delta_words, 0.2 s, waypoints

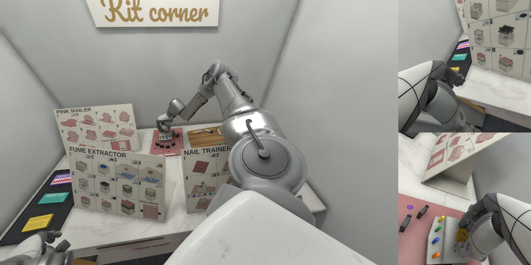R -235 597 693, 0 100 2, -96 0 28, 30, tips 15 27 134, 25 74 136, 7 74 135, -11 44 71. L -412 529 58, 0 100 0, 80 0 -61, 104, tips 9 10 133, 25 -112 135, 6 -113 135, -11 -113 131. Base. Head -53 41. Camera 662, 0 66 75, 100 0 0

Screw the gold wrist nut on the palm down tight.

R right 1 down 1 tipnear 1 ccw 22 open 1t500500500i500500500m500499500r500500500 L right 0 tipaway 0 B500500500 E501500
